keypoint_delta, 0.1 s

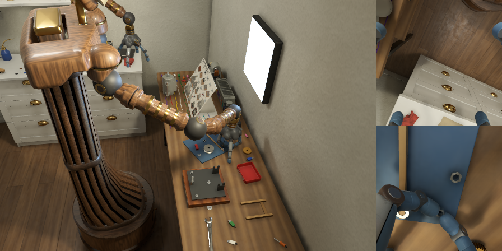R 287 1339 1392, 0 100 0, 100 0 -7, 8, tips 0 -13 162, 132 0 168, 0 14 162, -132 0 168. L -371 1040 1980, 0 100 0, -17 0 -99, 195, tips 0 110 179, 110 0 179, 0 -110 179, -110 0 179. Base. Camera 2166, 2 64 77, 100 -2 0

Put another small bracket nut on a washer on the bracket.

R501501499507499499491499500t500502499i494500504m500496498r507500504 L500500500501500500501500500 B500500500
